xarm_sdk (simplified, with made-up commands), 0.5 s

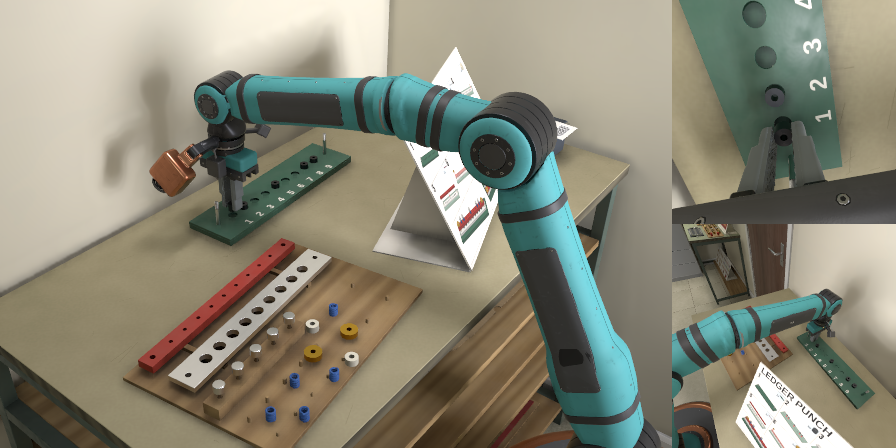R 858 97 49, 0 0 -100, -100 -6 0, 16. Base. Camera -143 1001 878, 53 -65 -55, -78 -63 0
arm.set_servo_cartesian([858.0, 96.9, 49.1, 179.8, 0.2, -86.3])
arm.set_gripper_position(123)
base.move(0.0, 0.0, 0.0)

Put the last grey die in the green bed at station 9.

arm.set_servo_cartesian([859.3, 96.9, 38.6, 179.9, 0.2, -86.4])
arm.set_gripper_position(0)
base.move(0.0, -0.1, 0.0)
